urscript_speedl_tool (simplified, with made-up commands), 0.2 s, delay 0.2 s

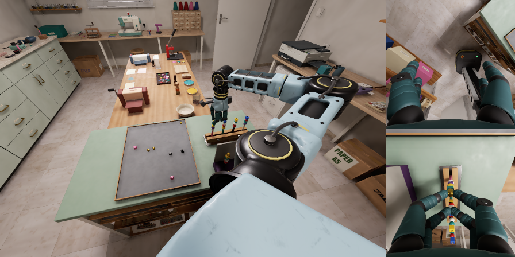R 122 461 508, 4 100 1, -21 0 98, 7, tips 18 -11 130, 19 12 131, -19 6 128, -19 -6 128. L -471 260 -136, 0 100 0, 58 0 81, 112, tips 19 66 131, 19 -66 131, -19 -66 131, -19 66 131. Base. Head -54 46. Camera 619, 0 72 69, 100 0 0

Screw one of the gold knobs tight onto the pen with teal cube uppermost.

right: speedl(in_tool([0.009, -0.041, -0.001, 0.06, 0.01, 2.16]), a=5)
right: rq_move(255)
right: set_thumb([0.000, 0.000, 0.000])
right: set_index([0.000, 0.000, 0.000])
right: set_middle([0.000, 0.000, 0.000])
right: set_ring([0.000, 0.000, 0.000])
left: speedl(in_tool([0.000, 0.000, 0.000, 0.00, 0.00, 0.00]), a=5)
left: rq_move(0)
left: set_thumb([0.000, 0.000, 0.000])
left: set_index([0.000, 0.000, 0.000])
left: set_middle([0.000, 0.000, 0.000])
left: set_ring([0.000, 0.000, 0.000])
set_base([0.000, 0.000, 0.00])
set_head([0.00, 0.00])
